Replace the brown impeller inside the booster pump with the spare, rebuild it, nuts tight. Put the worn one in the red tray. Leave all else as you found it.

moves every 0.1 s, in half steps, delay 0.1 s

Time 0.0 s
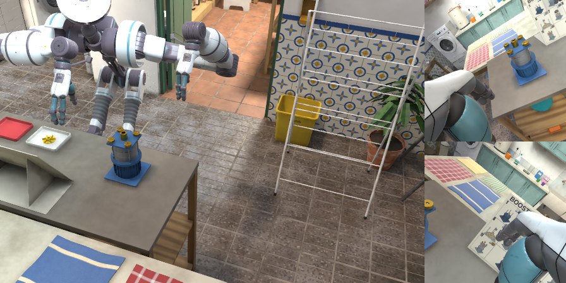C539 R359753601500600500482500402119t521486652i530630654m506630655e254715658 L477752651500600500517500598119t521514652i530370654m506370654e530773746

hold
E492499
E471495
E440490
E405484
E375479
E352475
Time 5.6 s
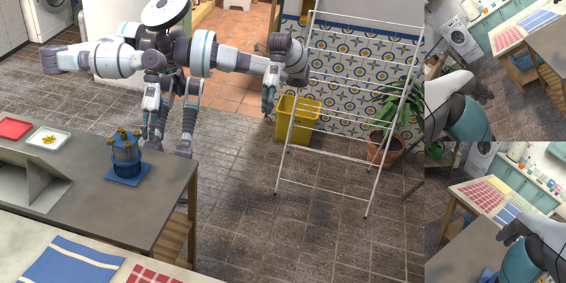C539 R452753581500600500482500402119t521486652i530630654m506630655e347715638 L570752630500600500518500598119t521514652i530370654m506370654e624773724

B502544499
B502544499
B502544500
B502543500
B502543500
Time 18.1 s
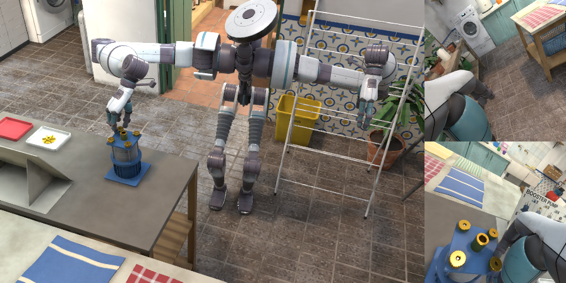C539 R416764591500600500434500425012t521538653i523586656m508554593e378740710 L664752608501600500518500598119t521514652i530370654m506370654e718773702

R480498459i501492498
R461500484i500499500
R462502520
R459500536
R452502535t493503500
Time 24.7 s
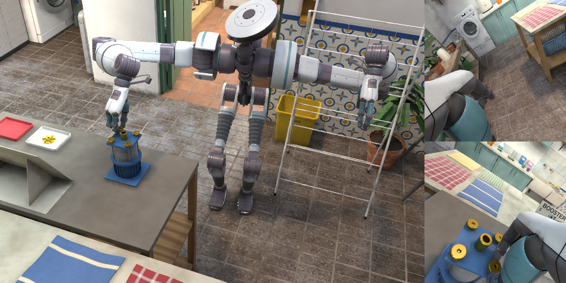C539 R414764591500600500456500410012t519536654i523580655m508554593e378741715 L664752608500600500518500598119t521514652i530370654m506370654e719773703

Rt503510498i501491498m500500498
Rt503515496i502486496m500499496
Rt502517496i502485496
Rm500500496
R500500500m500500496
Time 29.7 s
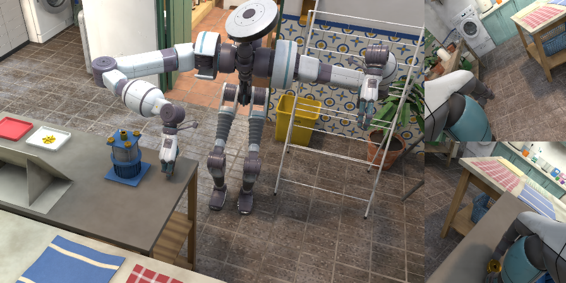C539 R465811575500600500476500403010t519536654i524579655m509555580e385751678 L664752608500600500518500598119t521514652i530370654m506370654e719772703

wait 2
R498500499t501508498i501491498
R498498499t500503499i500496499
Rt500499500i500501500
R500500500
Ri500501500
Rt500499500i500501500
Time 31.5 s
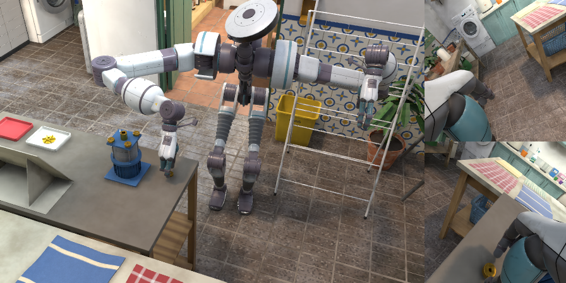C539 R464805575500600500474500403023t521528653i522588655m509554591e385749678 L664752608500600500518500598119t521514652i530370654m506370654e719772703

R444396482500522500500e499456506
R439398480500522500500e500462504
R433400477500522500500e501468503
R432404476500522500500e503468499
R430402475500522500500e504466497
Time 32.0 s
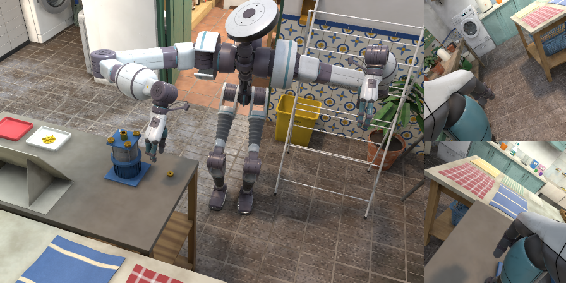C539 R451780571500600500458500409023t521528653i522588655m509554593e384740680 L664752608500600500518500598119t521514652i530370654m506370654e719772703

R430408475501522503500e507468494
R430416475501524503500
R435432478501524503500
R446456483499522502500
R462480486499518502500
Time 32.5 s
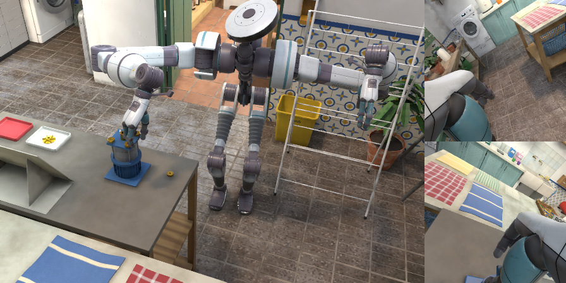C539 R434758565501600500441500419023t521528653i522588655m509554593e385733678 L664752608500600500518500598119t521514652i530370654m506370654e719772703

R479504492
R493516497499504502500
hold
hold
hold
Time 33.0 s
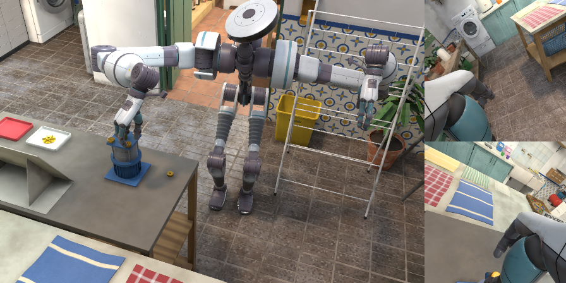C539 R428757563500600500434500425023t521528653i522588655m509554593e386733677 L664752608500600500518500598119t521514652i530370654m506370654e719772703

R502514501t501504500i500498500
R502528501t500506500i500496500
R499534502i500496500
R496528498t500505500i500496500e496504505
R487516490t500504500i500496500e500500500
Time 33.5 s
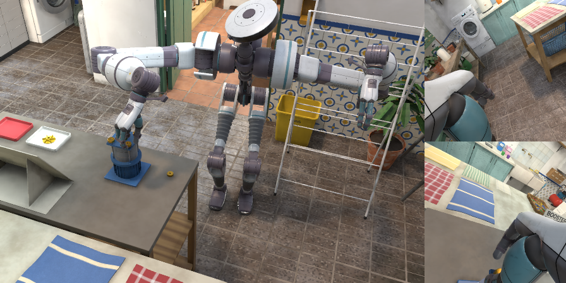C539 R428762563500600500434499425015t521534653i523585655m509554593e385735678 L664752608500600500518500598119t521514652i530370654m506370654e719772703

R478506485i500496500e500498500
R471500504t500501500i500499500
R469500527t500505498i500496499m500500499
R458502538500502500500t498512497i501491498m500500496
R452504535t494516496i502487497
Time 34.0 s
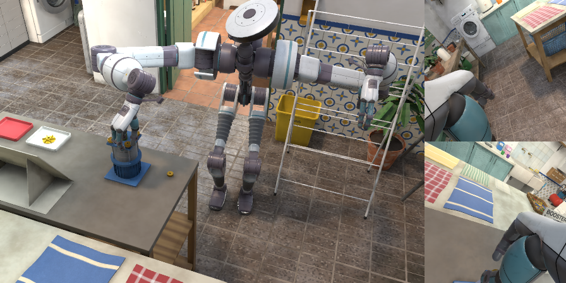C539 R424763564500600499434500425012t531535654i523580654m509554593e384735681 L665752608500600500518500598119t521514652i530370654m506370654e719772703

R473506543t491514497i501493498m500500496
R508516544t493509498i500499500m500500496
R531514515t495493502i499509503m500500503
R537500478m500499504e510490465
R546496464t499492502i499507502e515488450
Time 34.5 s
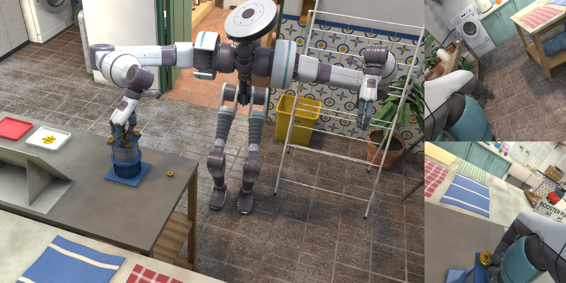C539 R423764572500600499433500426003t522542652i523577654m509554589e382737689 L663751608501600500519500598119t521514652i530370654m506370654e718772703

R548500465m500501502e514490451
R519502460i501495499e512496461
R478498458i501494499e507496477
R460500486
R462500520
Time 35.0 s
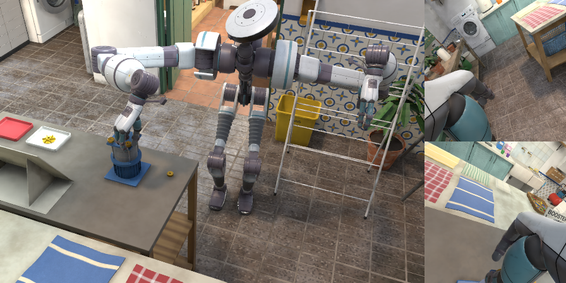C539 R426763562500600500434500425011t522536654i523580655m509554593e385735678 L664752608500600500518500598119t521514652i530370654m506370654e719772703

R459500536t497502499
R452502535t492503499
R476504542t491508498
R511506543t491513497
R535504514t497506499
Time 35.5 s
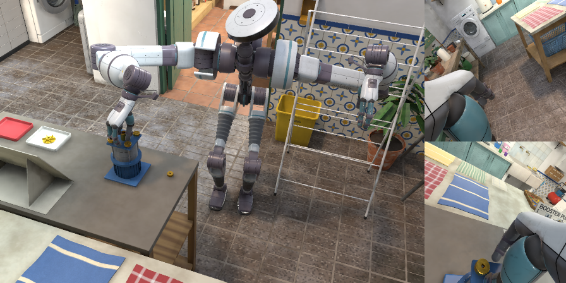C539 R420763571500600500433500425011t522536653i524579655m509554593e382736687 L664751608500600500519500598119t521514652i530370654m506370654e719772703

R539498479t499501500e510490465
R543498465t502499501e514488451
R545500466t502498500e513488453
R516502461i501492498e511496463
R478498458i501493498e508496475
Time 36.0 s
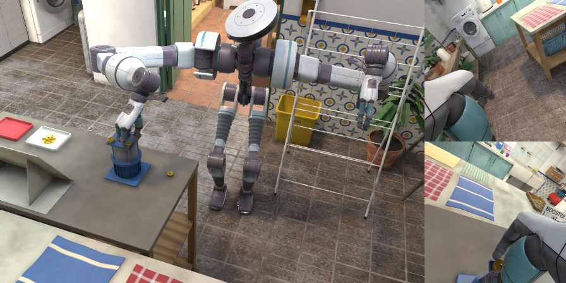C539 R429764566500600500434500425010t521538653i523581655m509554593e384735681 L664752608501600500518500598119t521514652i530370654m506370654e718772703

R460500486i500499500
R464500520
R459502536
R452502535t492503500
R474506541t492508499
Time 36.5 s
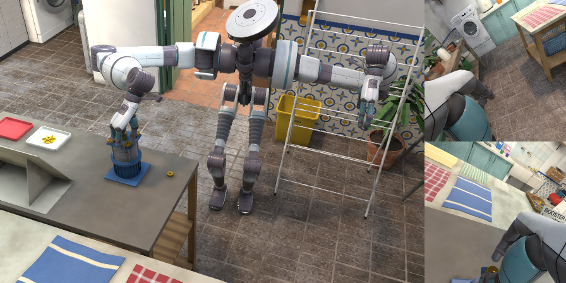C539 R423763566500600500434500425019t529528654i523579655m509554593e384735682 L665752608500600500518500598119t521514652i530370654m506370654e719772703

R511508543t492513498
R535504514t498506499
R541498479t499501500e510488465
R543498465t502499500e514488451
R545500466t502498500e513490453
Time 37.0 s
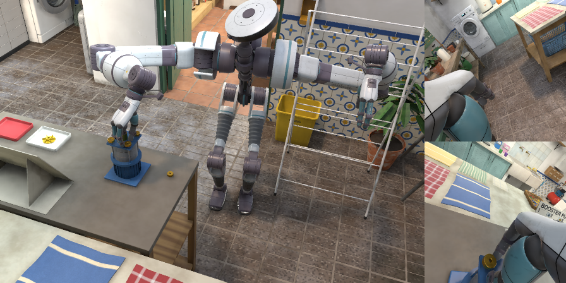C539 R425763570500600499433499426011t520539653i522585656m509554593e382736686 L664751608501600500518500598119t521514652i530370654m506370654e718772703

R515502463i501492498e512496461
R478498458i501493498e508496477
R460498486i500499499
R464500520i500501500
R459502536t497502500i500502501
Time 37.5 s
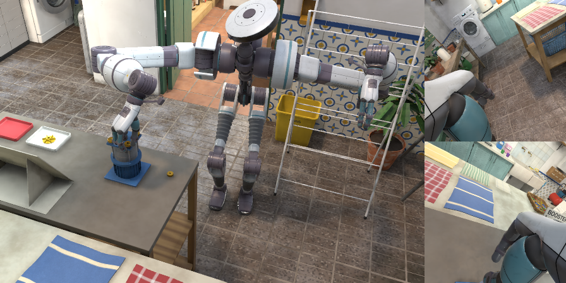C539 R425763563500600500434500425011t526535654i524578654m509554593e385735679 L664752608500600500518500598119t521514652i530370654m506370654e719772703

R452502535
R474506541t492508499
R511506543t491514497
R537504515t497506499
R541498479t499501500e510490465
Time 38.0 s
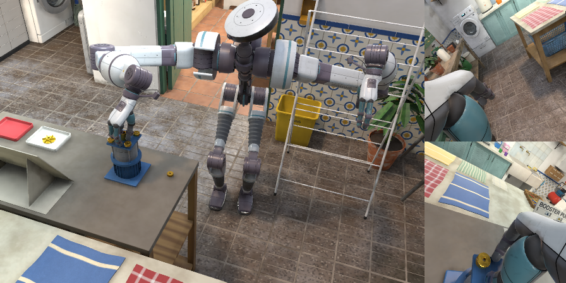C539 R421764573500600499433500425008t520539653i524579655m509554593e382737689 L663751608501600500519500598119t521514652i530370654m506370654e718772703

R541498464e514488451
R545500466t502498500i501495499e513488453
R516502461i501492498e511496463
R478498458i501492498e508496475
R459500485i500499500
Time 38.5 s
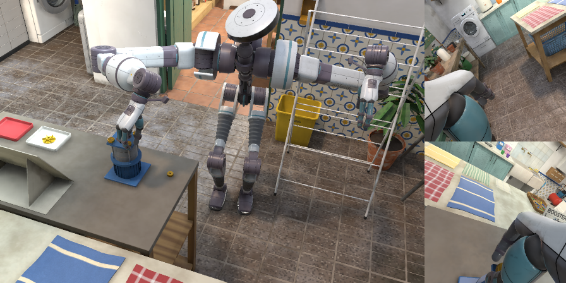C539 R428763564500600500434500425009t521537653i523579654m509554593e385735679 L664752608500600500518500598119t521514652i530370654m506370654e719772703

R462500520
R459500536
R452502535t493504499i500501500
R476504542t492509499
R509506546t492514498
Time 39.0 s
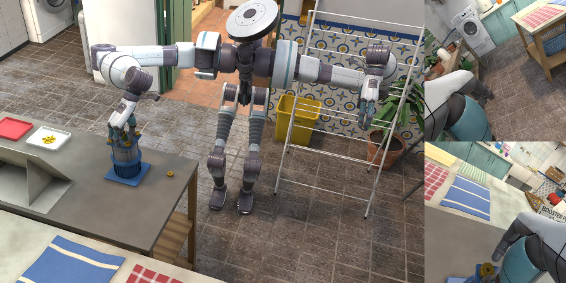C539 R420763568500600500433500425017t523529654i523579655m509554593e383736685 L665752608500600500518500598119t521514652i530370654m506370654e719772703

R526502534t497507499
R517498515t499501499
hold
Rt502498500
Rt501498501i500499500
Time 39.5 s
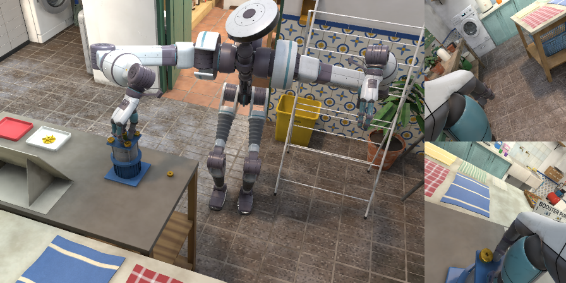C539 R423763574500600500434499425008t520539652i523580655m509554593e381737689 L664752608500600500518500598119t521514652i530370654m506370654e719772703

R505500489i500499500
R516500470e508490469
R531500462i500499500e512488455
R548500465e514490451
R534502465i501493499e512496457
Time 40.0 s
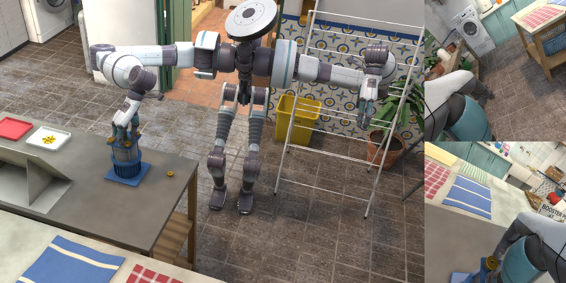C539 R426763569500600500433500426013t521537653i522585656m509554593e383735685 L664751608501600500518500598119t521514652i530370654m506370654e718772703

R498500457i501491499e510496469
R466498468i500496499
R460500505i500501500
R460502532
R452502535
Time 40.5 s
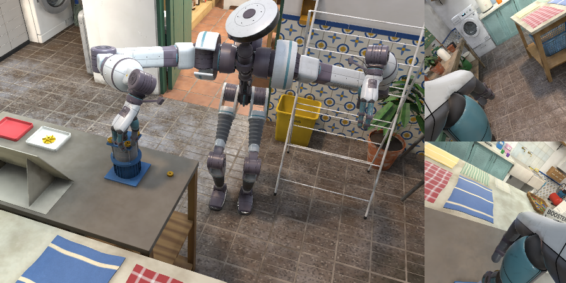C539 R425763563500600500434500425013t528533654i523578655m509554593e385735679 L664752608500600500518500598119t521514652i530370654m506370654e719772703

R462502537t492506498
R494504546t492513497
R527504531t495513497
R540500495t498503499e506492478
R541498469e512488457
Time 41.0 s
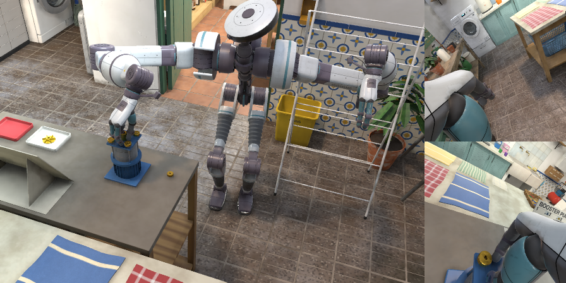C539 R422764572500600499433499425007t520540652i523579655m509554593e382737689 L663751608501600500519500598119t521514652i530370654m506370654e718772703

R548500465t502497501e514488451
R531502466i501493499e512494457
R496498458i501492498e510496469
R465498470e502500490
R463500504i500501500e492504523
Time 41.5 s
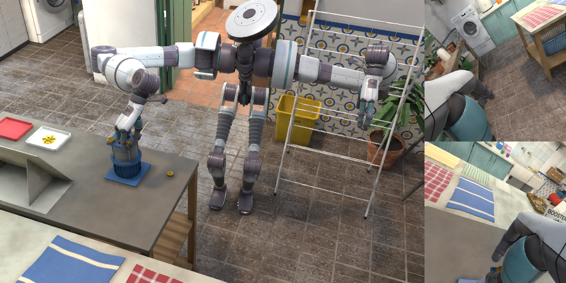C539 R427763563500600500434500425009t521537653i523578655m509554593e385735679 L664752608500600500518500598119t521514652i530370654m506370654e719772703

R461502530e486506544
R451502534t495503499
R460502537t492506499
R495504544t492513498
R530504530t498509498
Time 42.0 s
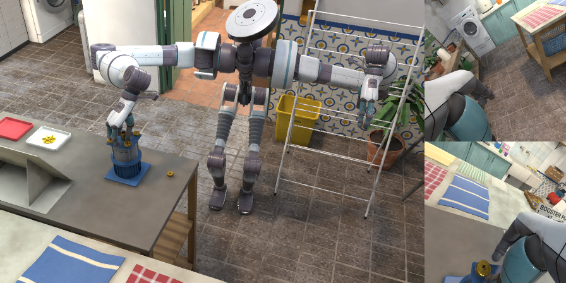C539 R419763569500600500433500425012t521534654i523579655m509554593e382736686 L664751608500600499519500598119t521514652i530370654m506370654e719772703

R542500496t499502499
R541498471t500499500
R545500466t501498501i500497500e514490451
R531502468t501498501i501493499e513490459
R495500460i501492498e510494469
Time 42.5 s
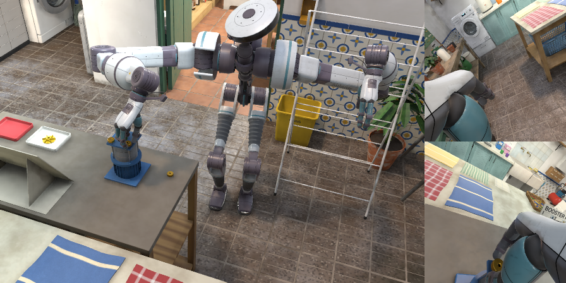C539 R429764567500600500434500425011t520538653i523582656m509554593e384736682 L664752608501600500518500598119t521514652i530370654m506370654e719772703

R465500470i501497499e503500493
R461500503i500501500
R461500530
R452502535t494503499
R462502537t492505498
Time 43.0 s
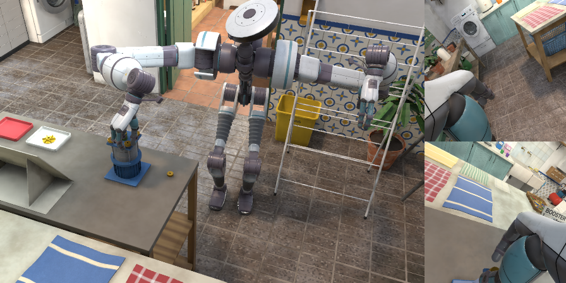C539 R424763565500600500434500425015t533531655i524579655m509554593e384735682 L665752608500600500518500598119t521514652i530370654m506370654e719772703

R492502549t487508498
R521502534t490514497
R535500497t496505499
R526500468502494501500t499500500e508492469
R509502467502488501500e503494484
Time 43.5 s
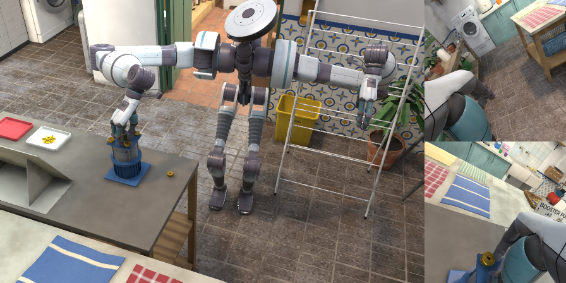C539 R423763571500600499433499425009t519539652i523582655m509554593e382737687 L664751608501600500519500598119t521514652i530370654m506370654e718772703

R500502482500474500500t502498501i501496500e497500507
R495500496500460500500t502503500i500495499e490508531
R496500500498460499500t503509498i501493498m500500497
R496502500498476499500t502510498i501492498m500499496
R498502499t500508498i501495499
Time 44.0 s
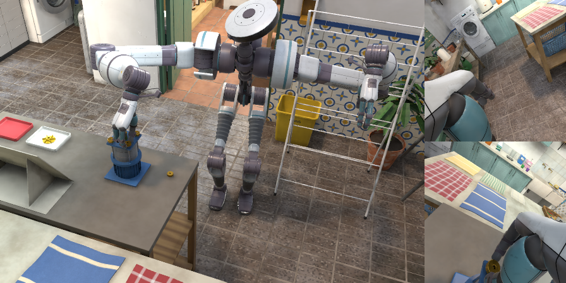C539 R424764567499600500454500411011t522535654i523578655m509555591e382737688 L664751608500600499518500598119t521514652i530370654m506370654e719772703

Rt498508498m500500496
Rt498507498i501496499m500500496
Rt498508498m500500496
Rt498513497i501491497m500500496
Rt499516496i502488496m500500496
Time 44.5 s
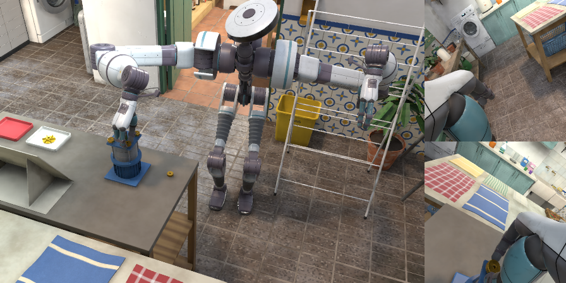C539 R424764567500600500456499410011t522535653i524578655m509554585e382737689 L664752608500600500518500598119t521514652i530370654m506370654e719772703

R498500499m500500496
R497498501m500501497
R498494499m500501498
R498492499m500501498
Rt498515496
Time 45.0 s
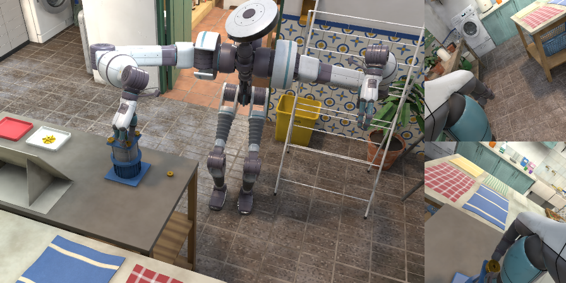C539 R424764567500600500455500410011t522535653i524578654m509555580e382737689 L664752608500600500518500598119t521514652i530370654m506370654e719772703

hold
hold
R500500500500516500500
R500506500500534500500
R500506500500552500500t503515496
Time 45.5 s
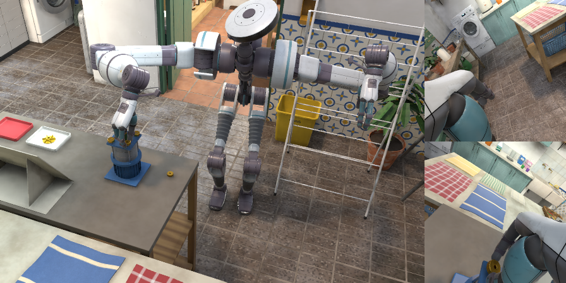C539 R424763567500600500450500414010t518536653i524578654m509555579e382737689 L664752608500600500518500598119t521514652i530370654m506370654e719772703

R500504500500564500500e517484446
R498502499502564501500
R498500499502548501500
R498500499502494501500
R498500499501440503500e481508549
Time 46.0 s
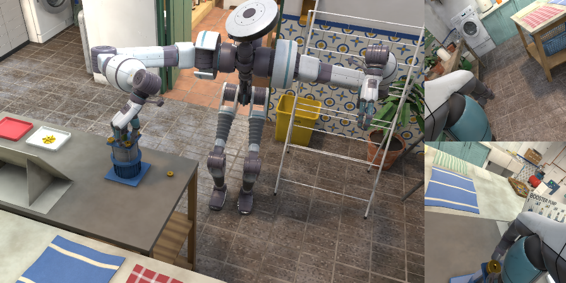C539 R425764567501600500417500444010t518536653i524577654m509555579e385734678 L664752608500600500518500598119t521514652i530370654m506370654e719772703

R497500501499406502500
R497500501500400500500
R498500499499406497500
R499498497499420497500e487510547
R498496499497448496500
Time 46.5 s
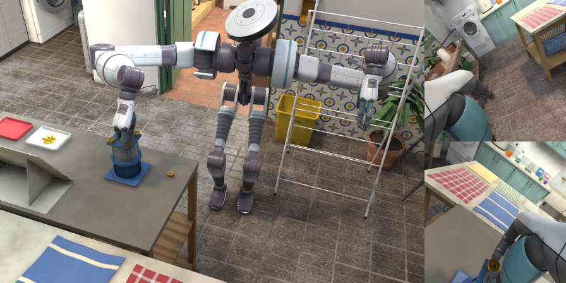C539 R425764567499600501477501403011t524536653i524578654m509555579e381738691 L664752608500600500518500598119t521514652i530370654m506370654e718772703

R497492501499476497500
R498492499499492497500
Rt496514496i502487496
R500494500
hold
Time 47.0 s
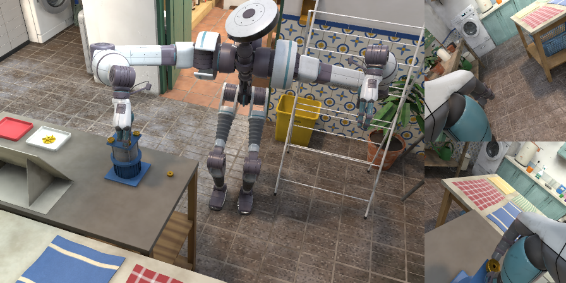C539 R424763567500600500494500400010t520537653i524579654m509555579e380738694 L664752608500600500518500598119t521514652i530370654m506370654e719772703

hold
R500494500
R500486500t503513497
R502474501
R508466502500502500500
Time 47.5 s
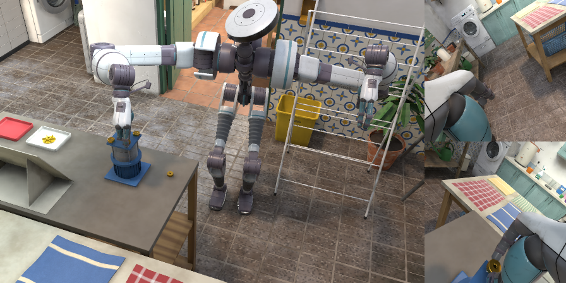C539 R424761567500600500494500400010t519537653i524579654m509555579e380738694 L664752608500600500518500598119t521514652i530370654m506370654e719772703

R529466509500508500500
R550476520500510500500
R573500528499512502500
R583526531500514500500e505492489
R581558530502514501500
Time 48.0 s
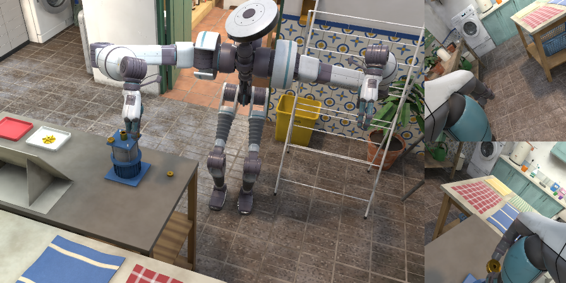C539 R435757572500600499487499401010t520537653i524579654m509555579e381736692 L664752608500600500518500598119t521514652i530370654m506370654e719772703

R569578526502512501500
R554596521500508500500
R541602515501506498500
R532606513501504498500e497528501
R524608509501504498500e502526496
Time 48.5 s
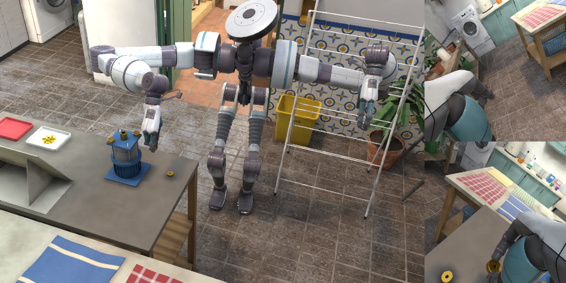C539 R450778577500600500478500402010t520537653i524579654m509555579e381740690 L664752608500600500518500598119t521514652i530370654m506370654e719772703

R516608508500504500500e501526498
R511604505
R505590503500502500500
R502572501
R500552500
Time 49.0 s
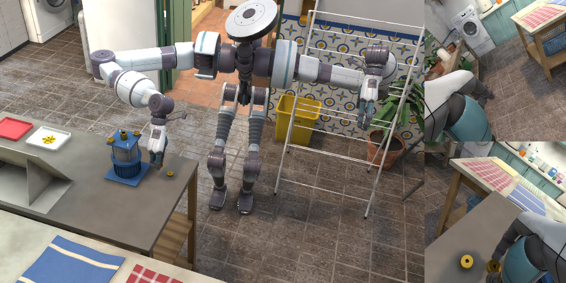C539 R453803578500600500475500403010t520537653i524579654m509555579e381747689 L664752608500600500518500598119t521514652i530370654m506370654e719772703

R502536501
R500516500
hold
hold
hold
R500500500
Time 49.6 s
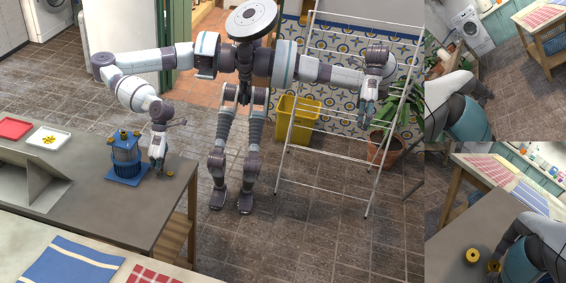C539 R453809578500600500475500403010t520537653i524579654m509555579e381750689 L664752608500600500518500598119t521514652i530370654m506370654e719772703

R501502503
R502506505
R502510505
R501512503
R500512500
R500500500
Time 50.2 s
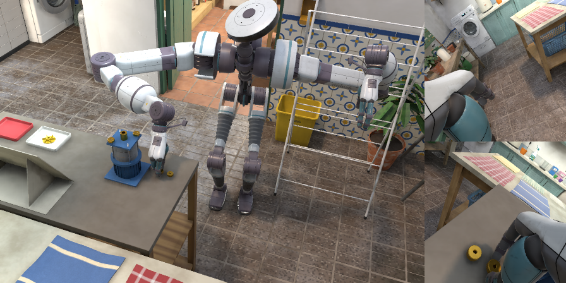C539 R454811579500600500475500403010t520537653i524578654m509555579e381751689 L664752608500600500518500598119t521514652i530370654m506370654e718772703

hold
hold
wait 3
Ri501488497
Rt501507499i501494499
R501498498t500499500i501500500
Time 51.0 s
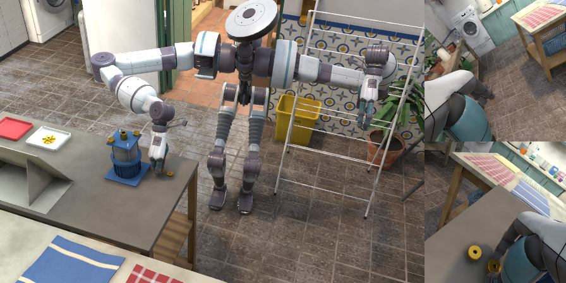C539 R454811579500600500475500403010t520537653i524578654m509555579e381751689 L664752608500600500518500598119t521514652i530370654m506370654e718772703

Ri500501500
R500500500
Rt500499500i499501500
Ri500501500
Rt500494500i499505500m500500501
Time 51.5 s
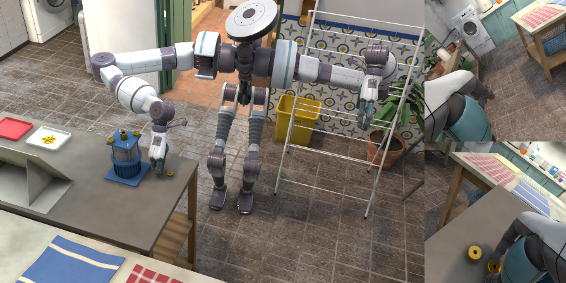C539 R454811579500600500475500403013t520535653i523581655m509555579e381751689 L664752608500600500518500598119t521514652i530370654m506370654e719772703

Rt501493500i499507500m500499507
Rt501495500m500498509
Rt502498500i500503500m500499509
Rm499500507
R500488500
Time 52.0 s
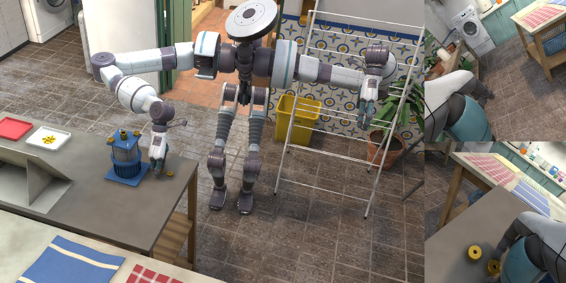C539 R454811579500600500475500403022t520528653i522588655m509553587e381751689 L664752608500600500518500598119t521514652i530370654m506370654e719772703

R500468500
R496440500498496499500m500501502
R492416503500490500500
R484400506500484500500
R478394509500480500500e494464531
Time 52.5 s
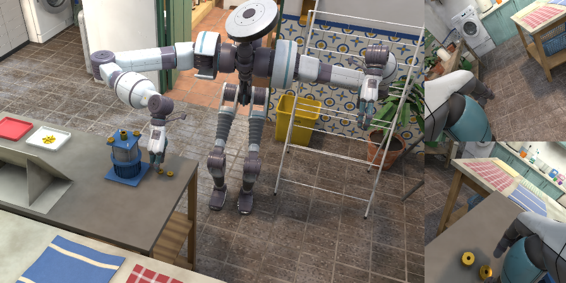C539 R453800579500600500478500402023t521528653i523588655m508554592e381748691 L664752608500600500518500598119t521514652i530370654m506370654e719772703

R471396510500478500500
R467394513500476500500
R465396514501476498500
R460398514501474498500
R460404514502474501500
